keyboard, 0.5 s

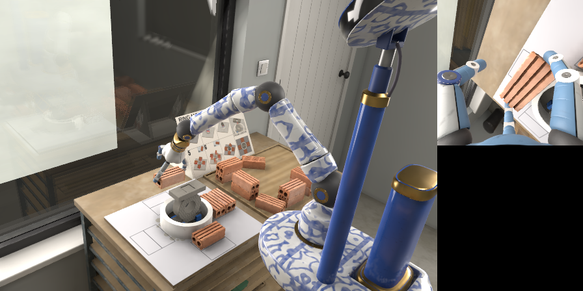R -150 809 1336, -33 87 38, 57 50 -65, 116, tips 0 -54 147, 65 32 149, -65 33 149. Base. Camera 984, 3 46 89, 100 -7 0

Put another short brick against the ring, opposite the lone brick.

> a11 f80 s12 q2 x15
